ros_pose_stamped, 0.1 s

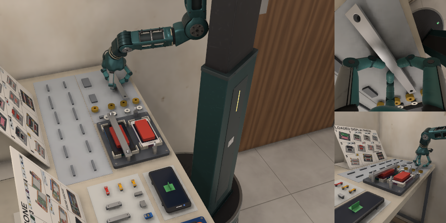R 314 145 3, 0 0 -100, -100 5 0, 26, tips 0 -21 134, 22 12 136, -16 9 135. Base. Camera -661 1200 1030, 43 -64 -63, -82 -58 3
pose: {position: {x: 0.3140, y: 0.1452, z: 0.0030}, orientation: {x: -0.689, y: 0.724, z: 0.000, w: 0.000}}
gripper: {position: 0.0262}
thumb: {thumb_x: 0.0000, thumb_y: -0.0206, thumb_z: 0.1343}
index: {index_x: 0.0216, index_y: 0.0125, index_z: 0.1358}
middle: {middle_x: -0.0162, middle_y: 0.0093, middle_z: 0.1353}
base: {forward: 0.0000, left: 0.0000, turn_left: 0.000}

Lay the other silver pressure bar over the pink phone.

pose: {position: {x: 0.3134, y: 0.1454, z: 0.0158}, orientation: {x: -0.689, y: 0.724, z: 0.000, w: 0.000}}
gripper: {position: 0.0115}
thumb: {thumb_x: 0.0000, thumb_y: -0.0190, thumb_z: 0.1335}
index: {index_x: 0.0138, index_y: 0.0081, index_z: 0.1317}
middle: {middle_x: -0.0104, middle_y: 0.0063, middle_z: 0.1319}
base: {forward: 0.0003, left: 0.0000, turn_left: 0.000}
